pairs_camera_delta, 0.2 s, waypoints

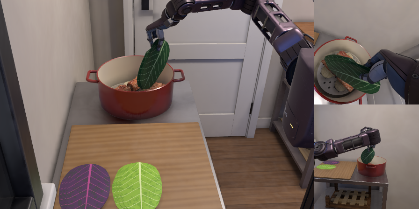R -10 -206 1279, -2 83 55, -85 -30 42, 2, tips 12 24 105, 20 39 104, 6 38 105, -9 36 47, -18 35 43. Base. Camera 763, 2 -84 -55

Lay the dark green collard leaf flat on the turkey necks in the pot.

position x=-5 y=+30 z=+24 rotation rx=-0.4 ry=+0.1 rz=-0.3 grip=-2 thumb thumb_x=+2 thumb_y=+16 thumb_z=-5 index index_x=-2 index_y=-5 index_z=-2 middle middle_x=-2 middle_y=-6 middle_z=-3 ring ring_x=+0 ring_y=+0 ring_z=+0 little little_x=+1 little_y=-1 little_z=+1 | base forward=+0 left=+0 turn_left=+0.0
